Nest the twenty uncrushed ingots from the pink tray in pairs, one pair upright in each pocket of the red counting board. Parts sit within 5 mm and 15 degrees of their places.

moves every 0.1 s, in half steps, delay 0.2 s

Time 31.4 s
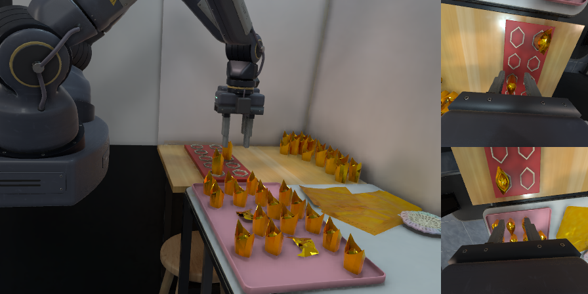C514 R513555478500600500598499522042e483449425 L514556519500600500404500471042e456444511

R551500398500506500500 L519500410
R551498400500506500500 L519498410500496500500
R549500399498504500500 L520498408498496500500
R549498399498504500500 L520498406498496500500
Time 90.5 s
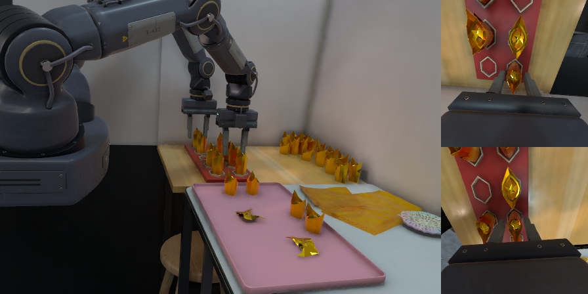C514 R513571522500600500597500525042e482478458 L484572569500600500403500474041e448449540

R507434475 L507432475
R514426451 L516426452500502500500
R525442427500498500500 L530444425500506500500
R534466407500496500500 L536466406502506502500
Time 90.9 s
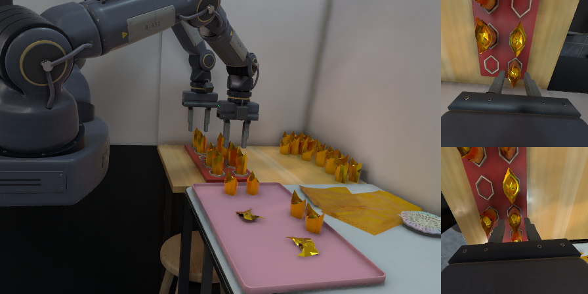C514 R514564520501600500597499525042e482473455 L485564567501600500403501474041e444444537

R537486400 L539486398502506502500
R535494396500498500500 L542494394500506500500
R535498398500496500500 L539498396498506500500
R537498396500496500500 L540498394498506500500
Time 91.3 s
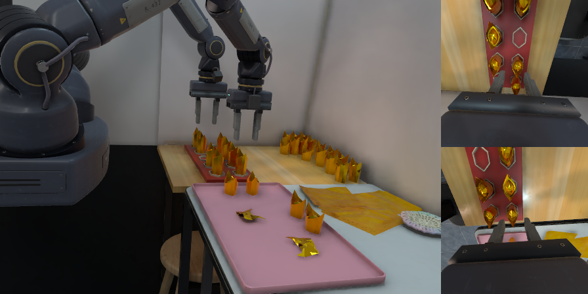C514 R521555502501600500596499527042e486461441 L492555549500600501402500478041e444439526

R537498396500496500500 L539500396500506500500
R535498398 L541500396500506498500
R535498398500496500500 L542498394500506498500
R535498398 L542498394500506500500
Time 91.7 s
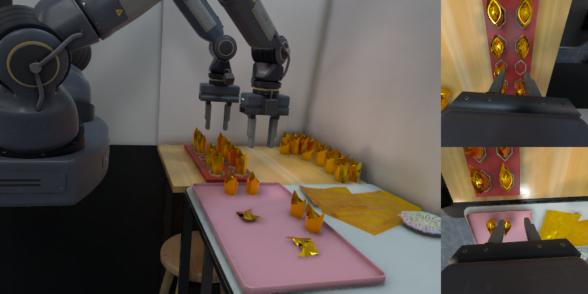C514 R529555481501600501595499530042e489456426 L501556528500600500402500482041e449439515

R535498400498498500500 L539498398500506500500e526518453
R537500398498496500500 L539500396498508500500
R535500400 L539498398498508500500
R535498400500496500500 L539500398500506500500
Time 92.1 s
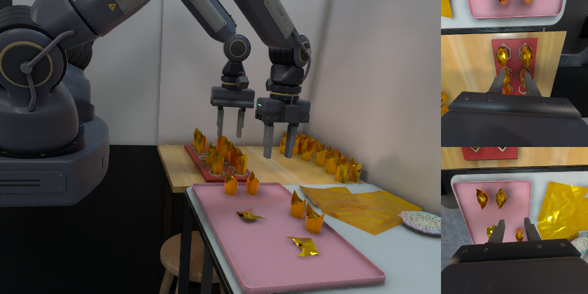C514 R537555459501600501595499532042e490453412 L510556506500600501401500487041e454441503

R535502400 L539502398500506498500
R534506408500498500500 L536506406500506498500
R528514419500498500500 L533514417
R522520438 L524522437498504500500
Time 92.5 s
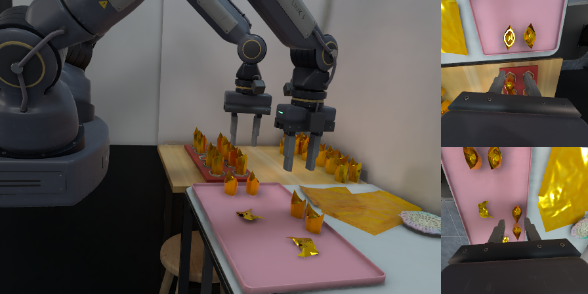C514 R544556438500600501594499534042e491453399 L518556484500600501400500492041e459446492

R513524463 L515524464
R504522484 L504522484
R499512496 L499512496
L498504500
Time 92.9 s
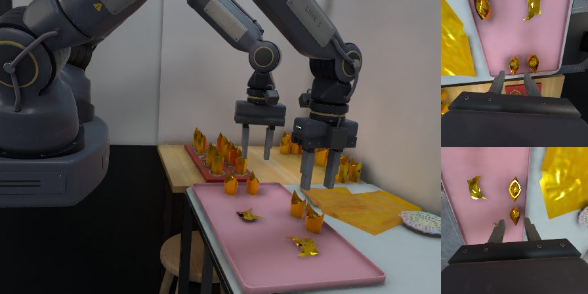C514 R550560424500600501594499535042e493457393 L524560470500600500400500494041e463453484

R498498502
hold
hold
hold
R498498502500498500500
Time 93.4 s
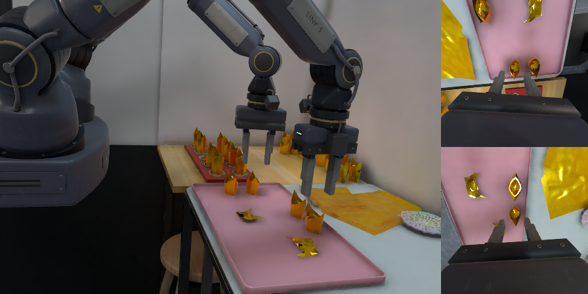C514 R550562424500600501594499535042e493458392 L524562470500600500400500495041e464454483

R497498506 L498498504
L497498506
hold
hold
hold
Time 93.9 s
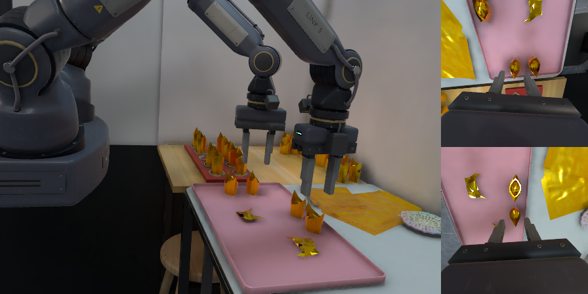C514 R550562424500600501593500536042e493458393 L524562470500600500400500495041e464454484

R498520500 L496522500
R500544500 L496546499502498500500
R500560500 L496560499
R500560500498500500489 L498558502500500500489
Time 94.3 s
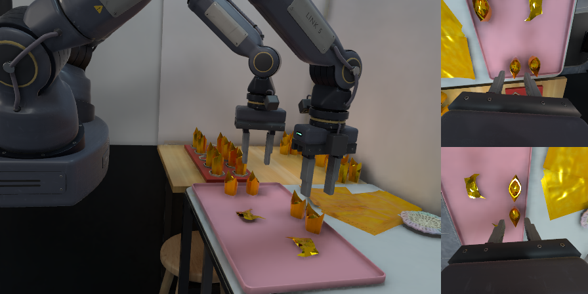C514 R550563424500600501593499536042e494458393 L524563470500600500400500495041e465455483

R498544500 L498544502
R496528501 L498528502
R498510500 L498510500
hold
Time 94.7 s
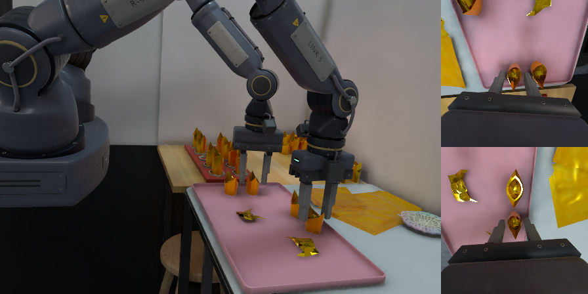C514 R550575424500600500593500536042e498465395 L524576470499600501400499494041e469462482

hold
R498498502
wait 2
R498476502 L498476502
R498450504 L498450504
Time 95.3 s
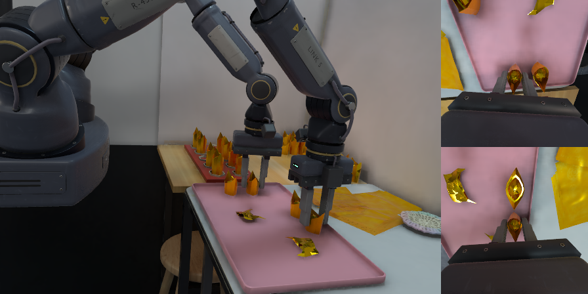C514 R550577424500600500593500536031e499466395 L524577470500600501400500494031e470462481

R490418515 L494420513500498498500
R480406532500502500500 L490408531
R466422558 L485422559500496500500
R455446583500502500500 L479446584
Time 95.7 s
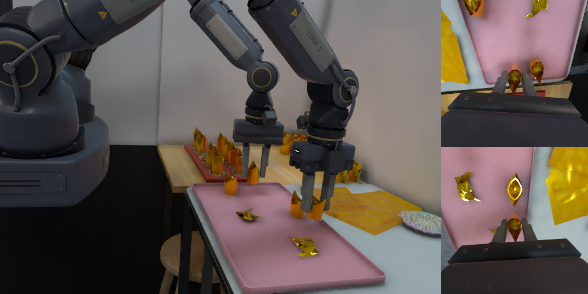C514 R549567425500600500593500536031e495460394 L523568471500600501400500494031e466456483

R447474598500504500500 L478474598500496502500
R447488602 L475488600500494500500
R445498602500504500500 L475498600500494500500
R445498602 L475498600500494500500
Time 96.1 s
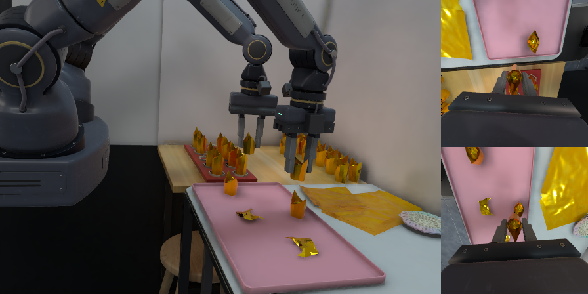C514 R541555441501600500594499534031e490452401 L520556487500600500400500491031e460447493

R445500604500502500500 L475498602500494500500
R445498604500502500500 L475498600502494500500
R445498602500504500500 L476498598502496500500
R445498602 L476498596500496500500
